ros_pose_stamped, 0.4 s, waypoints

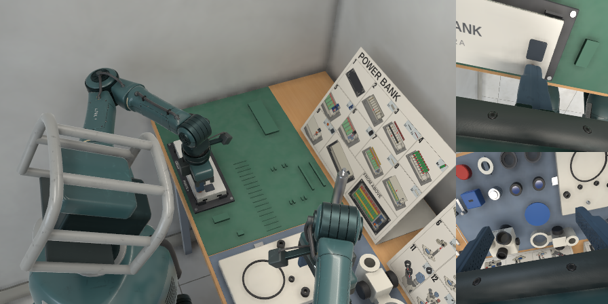R 376 -178 270, 0 0 -100, 0 100 0, 110. L 295 272 55, 0 0 -100, 0 -100 0, 0. Base. Camera 85 -511 1125, 23 61 -76, 93 -36 -1
right_pose: {position: {x: 0.3764, y: -0.1784, z: 0.2702}, orientation: {x: 0.000, y: 1.000, z: 0.000, w: 0.000}}
right_gripper: {position: 0.1100}
left_pose: {position: {x: 0.2948, y: 0.2723, z: 0.0546}, orientation: {x: 1.000, y: 0.001, z: 0.000, w: 0.001}}
left_gripper: {position: 0.0000}
base: {forward: 0.0000, left: 0.0000, turn_left: 0.000}

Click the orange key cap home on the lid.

left_pose: {position: {x: 0.2948, y: 0.2724, z: 0.0511}, orientation: {x: 1.000, y: 0.000, z: 0.000, w: 0.002}}
left_gripper: {position: 0.0002}
base: {forward: -0.0001, left: 0.0001, turn_left: 0.000}
